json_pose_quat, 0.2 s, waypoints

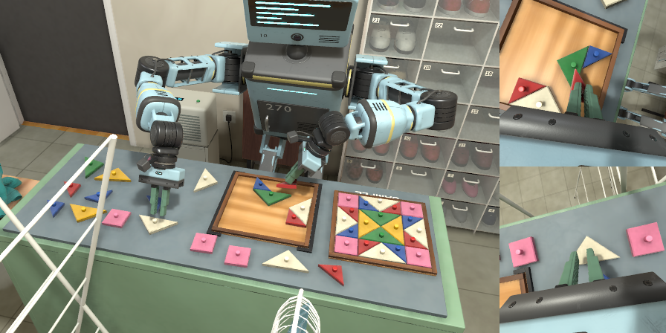R 717 -270 67, 49 -1 -87, 0 -100 1, 16. L 504 55 81, 5 -50 -86, -99 -11 0, 7. Base. Camera 1488 163 858, -78 -18 -60, -24 97 1
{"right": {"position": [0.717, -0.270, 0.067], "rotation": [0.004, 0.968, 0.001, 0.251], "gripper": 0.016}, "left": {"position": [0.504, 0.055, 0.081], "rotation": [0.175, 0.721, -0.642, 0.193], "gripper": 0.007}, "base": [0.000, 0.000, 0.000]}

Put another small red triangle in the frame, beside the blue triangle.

{"right": {"position": [0.722, -0.284, 0.062], "rotation": [0.013, 0.965, -0.024, 0.260]}, "left": {"position": [0.494, 0.046, 0.078], "rotation": [0.185, 0.701, -0.663, 0.188], "gripper": 0.005}}
